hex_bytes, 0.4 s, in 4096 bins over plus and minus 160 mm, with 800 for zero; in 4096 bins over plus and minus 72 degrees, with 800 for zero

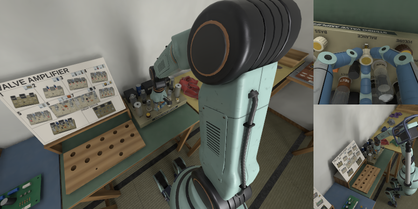R 11 528 421, 1 100 -1, -98 1 -18, 15, tips 0 -14 145, 13 9 146, -15 9 147. Base. Camera 629, 0 77 64, 100 0 0

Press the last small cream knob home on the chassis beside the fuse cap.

7F780A83C800800800D33800800800800800800800800800800800800
